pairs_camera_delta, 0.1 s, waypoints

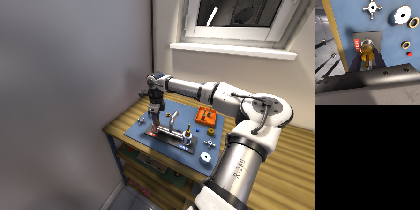R -7 78 634, 0 82 57, 30 -55 78, 35. Base. Camera 526, 0 -82 -58

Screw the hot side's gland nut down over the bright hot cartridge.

position x=-1 y=-1 z=+0 rotation rx=+0.0 ry=+5.1 rz=+3.6 grip=+12 | base forward=+0 left=+0 turn_left=+0.0
